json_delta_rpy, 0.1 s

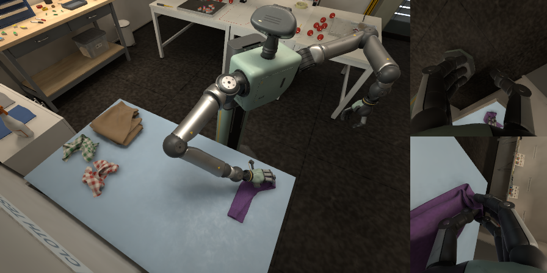R 428 -123 839, 35 83 -44, 17 41 90, 3, tips 0 -8 143, 23 0 144, 0 12 149, -23 -4 145. L 406 420 994, 0 0 -100, 97 -23 0, 43, tips 0 31 145, 23 -30 146, 0 -30 147, -23 -30 147. Base. Camera 649 -659 1824, -53 29 -80, 48 88 0

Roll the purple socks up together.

{"right": {"position": {"x": -0.4, "y": -1.5, "z": -2.2}, "rotation": {"roll": -2.0, "pitch": 0.9, "yaw": -0.2}, "grip": 0.00}, "left": {"grip": 0.35}}
